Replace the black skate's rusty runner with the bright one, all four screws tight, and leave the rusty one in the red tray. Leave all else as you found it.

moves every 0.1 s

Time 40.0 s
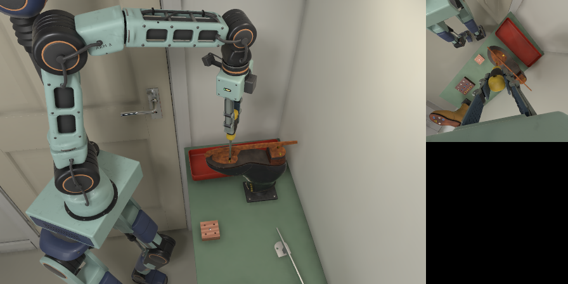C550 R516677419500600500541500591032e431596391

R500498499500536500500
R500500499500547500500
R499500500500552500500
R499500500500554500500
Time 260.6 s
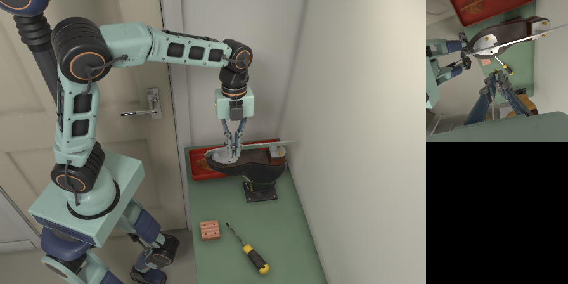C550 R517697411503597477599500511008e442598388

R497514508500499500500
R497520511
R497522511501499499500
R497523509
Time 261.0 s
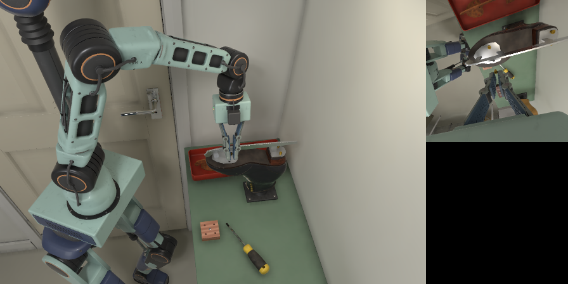C550 R516707416504597477599499513008e446599388

R498522506
R500517503500499500500
R500511501
R500505500
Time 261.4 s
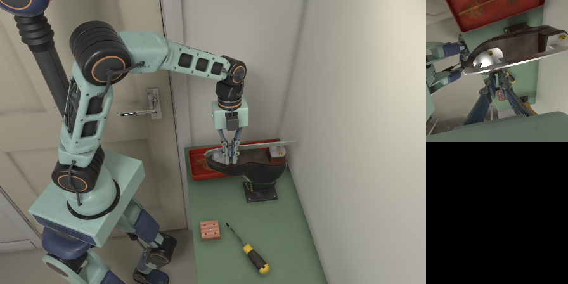C550 R515713417504597477599499514008e450600389

R500501500
R500500500
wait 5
R499500500
hold
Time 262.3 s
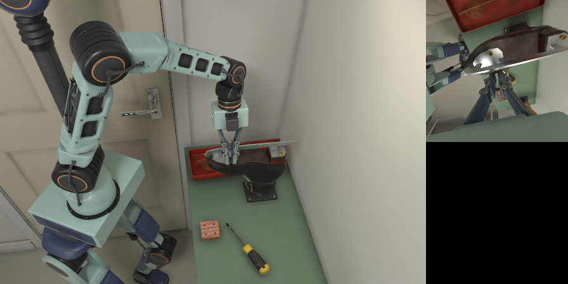C550 R515713417504597478599499514008e449600389

hold
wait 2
R500501501
R500502501
R500502501
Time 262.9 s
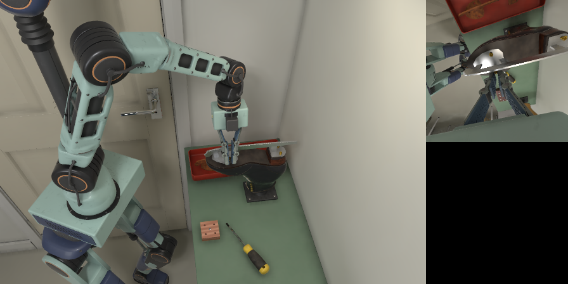C550 R515714417504597478599499514008e450601389

R500502500
R500503500
R500503500
R500502500
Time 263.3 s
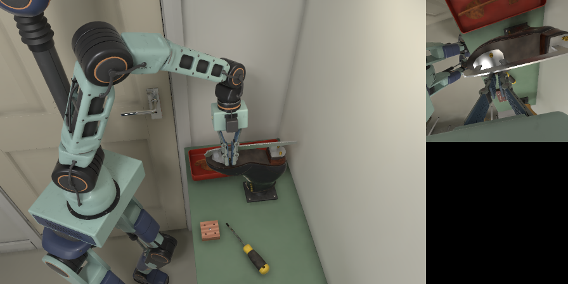C550 R515715417504597477599499514008e450601389

R500501500
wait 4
R501500500
hold
R501501500
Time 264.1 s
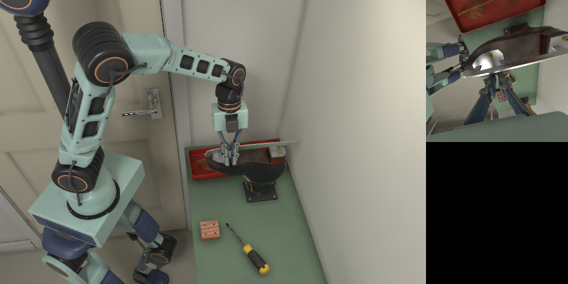C550 R515715417504597478599499514008e451601389

R500502500
hold
R500501500
hold
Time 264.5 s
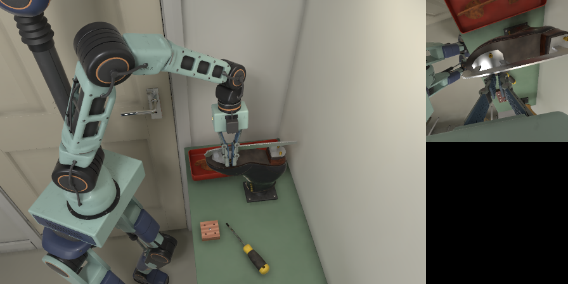C550 R515716417504597478599499514008e451601389

hold
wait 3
R500500500500500500510
hold
hold
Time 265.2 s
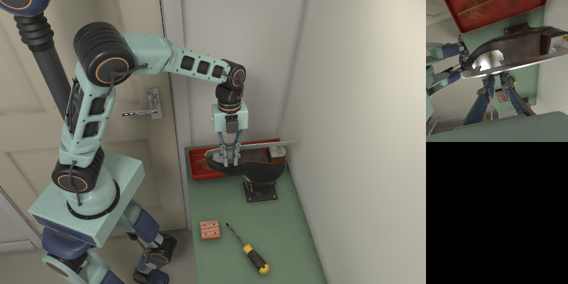C550 R515716417504597478599499514019e451601389

hold
hold
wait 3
R500491498
R502482493500500500526
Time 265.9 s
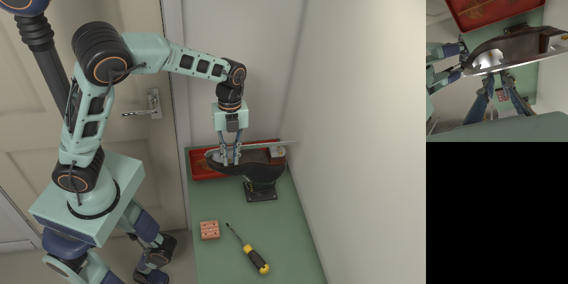C550 R516713417504597478599499514019e450601389

R507483480
R512491468501500501500
R516504460503498502500
R517517459506495502500
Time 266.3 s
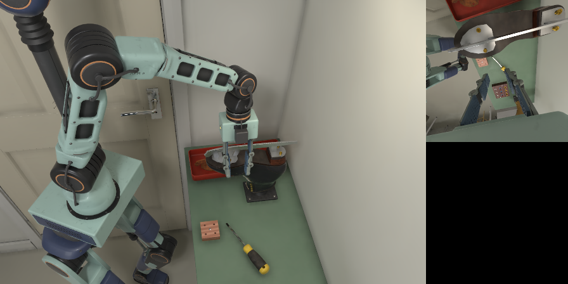C550 R521712402503598481599500516045e448600385

R515530463509492504500
R513537467512490505500
R513542469513489505500
R512542470513488505500
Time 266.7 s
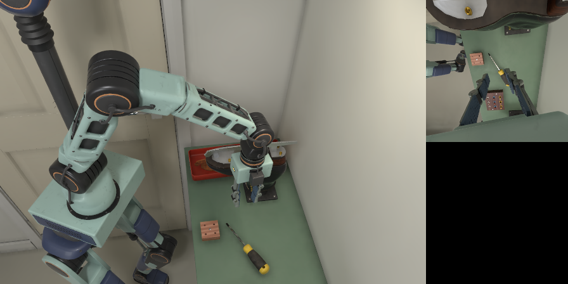C550 R527728387497600499595503531045e458605373

R512541471513488504500
R512542470514488504500
R512540470513489505500
R511541471513489505500
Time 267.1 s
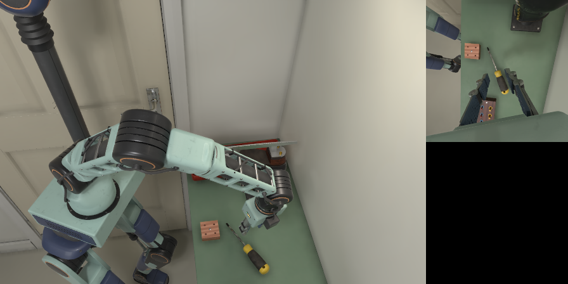C550 R533747374487597519588502548045e471621353

R510542475512490504500
R509540479509492503500
R505533488505495501500
R502524496
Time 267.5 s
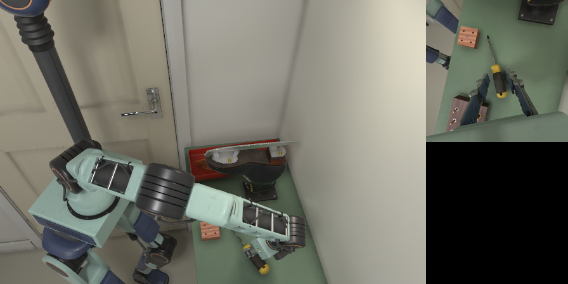C550 R535763367481594529582499557045e480640340

R500511499
R500503500
hold
hold
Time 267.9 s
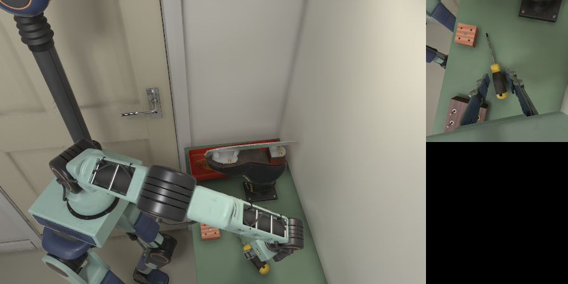C550 R535765367482594529583499556045e480642339

hold
R504502494500499501500
R507506489
R506510491500499500500
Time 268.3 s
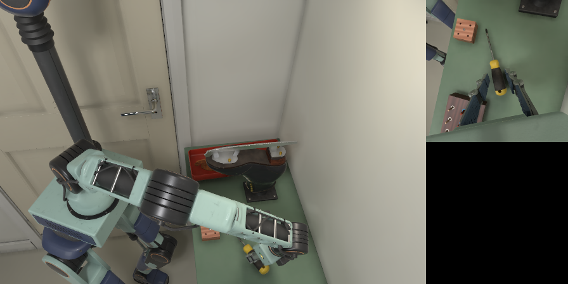C550 R537767364481594529582500557045e482644339

R503512495
R502513498
R500514499
R500512500
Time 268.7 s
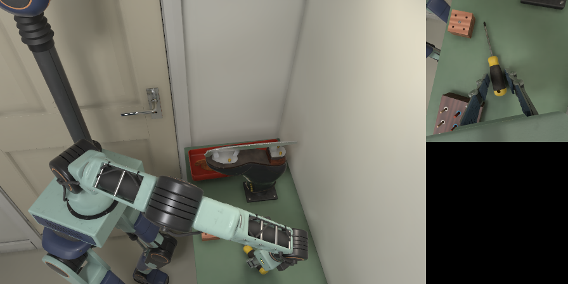C550 R538772363481594528582499558045e483648338

R500510500500500500460
R500506500500500500460
R500502500500500500460
R500500500500500499466
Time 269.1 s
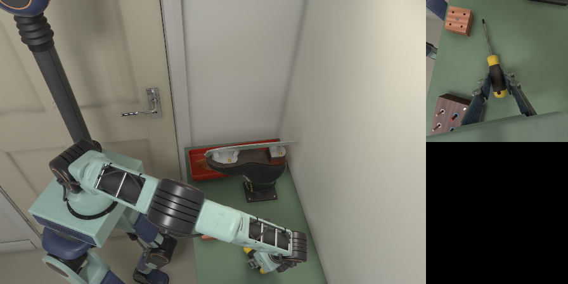C550 R538774363481594528582499558034e484650338

hold
hold
R500499500
R500491500
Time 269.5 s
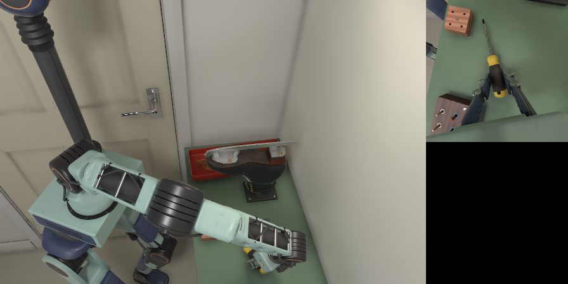C550 R538774363481594528582499558033e484650337

R500480500
R498467500
R495460497498502500500
R483467489494507499500
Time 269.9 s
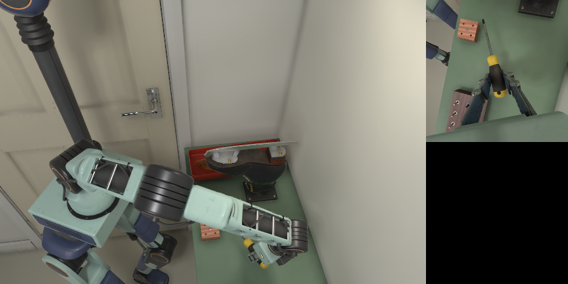C550 R536759361483595526583500555033e479640339

R471480481491513497500
R463490475489516495500
R458493472487518495500
R457495472486519495500
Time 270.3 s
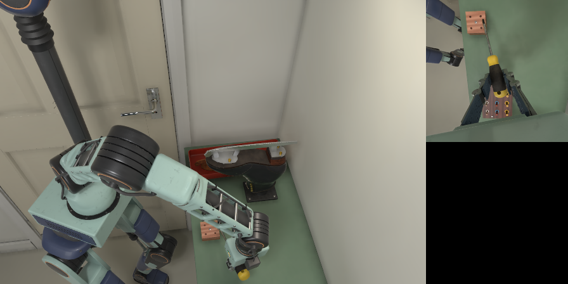C550 R519755350496599511595500532033e465621344

R460497474487518496500
R468501480490514497500
R478506488493509498500
R488508498496505500500
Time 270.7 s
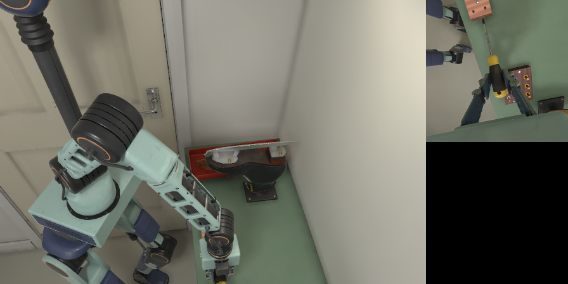C550 R507756343502600498599499514033e458612352

R496507507
R498498512
R498488515
R497482518
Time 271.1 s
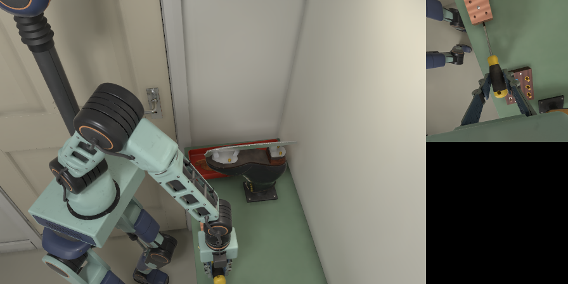C550 R506754347502600495599499513034e458610357

R496482519
R497483517503499501500
R497483518
R496484519
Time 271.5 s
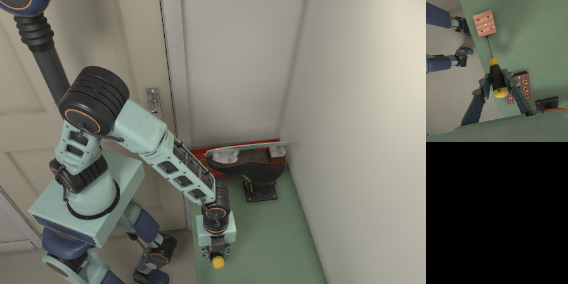C550 R505746355501600497599499514033e452605362

R497486519502500501500
R498486520
R498487521
R498489521
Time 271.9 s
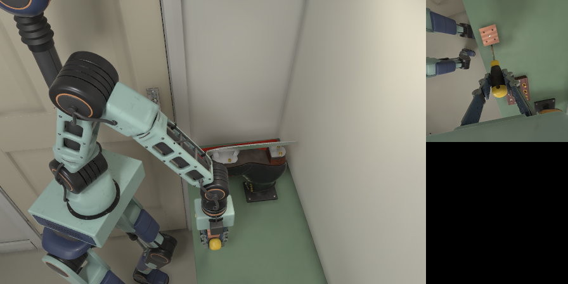C550 R503740363501600497599500514033e447602367

R498490521503500500500
R498491523
R497493522
R497494523
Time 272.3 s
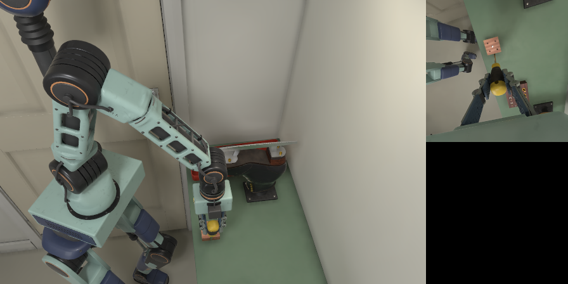C550 R502736373501600498599500514033e444600372

R497496523503500500500
R498497521
R498498518
R499499511
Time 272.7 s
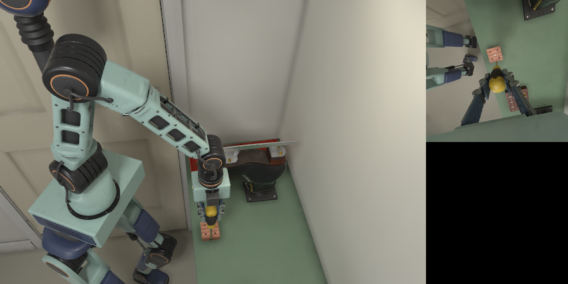C550 R501735381500600498599500514032e442599375

hold
hold
hold
R502498495
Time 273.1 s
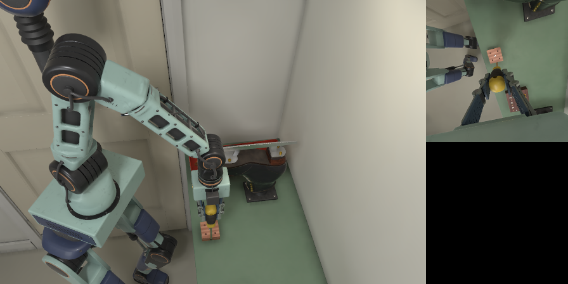C550 R501735381500600499599500514032e442599376

R503495490503499501500
R502488491502495501500
R501480497500489500500
R502468505499480500500
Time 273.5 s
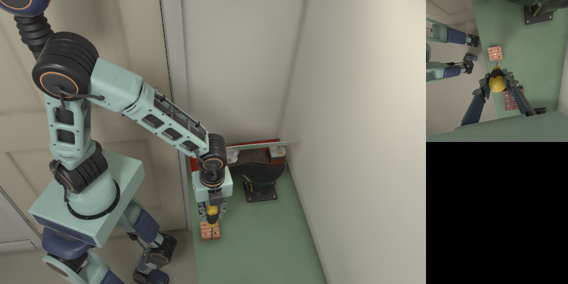C550 R502728379500600501597500526032e439598375

R504459511500473500500
R505456516500471501500
R506454519500470501500
R507454520500469500500
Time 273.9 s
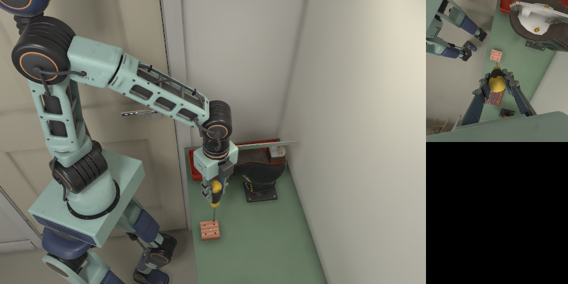C550 R505708386499600501576500566032e428595383

R508455520500469500500
R507456521500470501500
R507456520500470501500
R507454520501469500500
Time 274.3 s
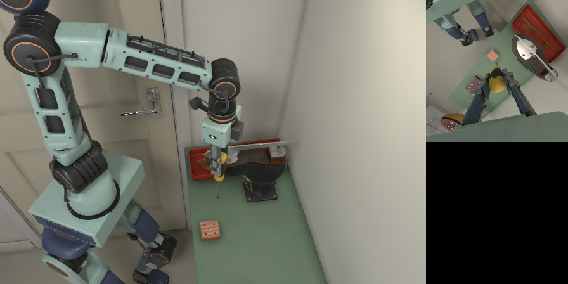C550 R508688395499600500538500593032e423594388

R508456521501470500500
R510459525500472501500
R511466530500477501500
R514480536500486500500
